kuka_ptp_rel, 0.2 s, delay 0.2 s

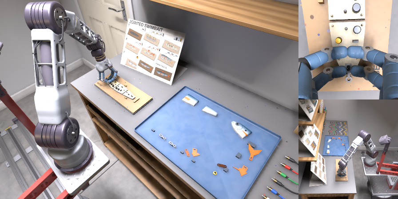R joints -37 29 110 -13 49 -134, 725 258 31, -1 -21 -98, -100 1 1, 0, tips 18 -7 130, 18 6 130, -18 11 131, -18 -11 131. Torso joints 303. Base. Camera 290 -616 806, 44 54 -72, 70 -71 -9

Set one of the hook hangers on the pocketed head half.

PTP_REL {A1 0.00, A2 -0.04, A3 -0.02, A4 0.01, A5 0.06, A6 -0.02}
GRIP(1.5)
SET_thumb({thumb_x 0.0, thumb_y -6.9, thumb_z 1.8})
SET_index({index_x 0.0, index_y 7.8, index_z 2.0})
SET_middle({middle_x 0.0, middle_y 6.1, middle_z 1.7})
SET_ring({ring_x 0.0, ring_y -6.5, ring_z 1.7})
